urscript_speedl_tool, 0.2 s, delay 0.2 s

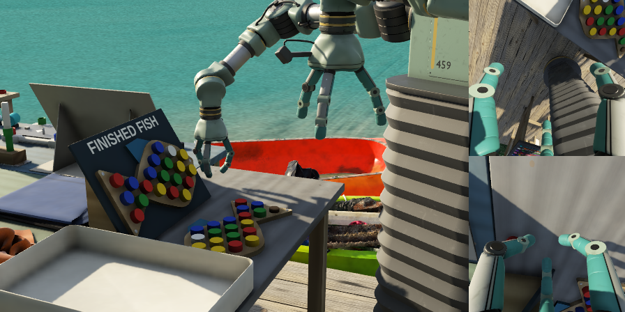R -70 553 1656, 0 100 0, 74 0 -68, 45, tips 0 -30 147, 27 15 147, -26 15 147. L 169 261 1041, 0 100 0, -58 0 81, 142, tips 0 82 147, 71 -41 147, -71 -41 147. Base. Camera 601, 0 30 95, 100 1 0

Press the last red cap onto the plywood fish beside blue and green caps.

speedl(in_tool([-0.125, -0.049, 0.017, -0.03, 0.00, 0.71]), a=5) # right
rq_move(174) # right
set_thumb([0.000, 0.000, 0.000]) # right
set_index([0.000, 0.000, 0.000]) # right
set_middle([0.000, 0.000, 0.000]) # right
speedl(in_tool([0.000, 0.000, 0.000, 0.00, 0.00, 0.00]), a=5) # left
rq_move(0) # left
set_thumb([0.000, 0.000, 0.000]) # left
set_index([0.000, 0.000, 0.000]) # left
set_middle([0.000, 0.000, 0.000]) # left
set_base([0.000, 0.000, 0.00])
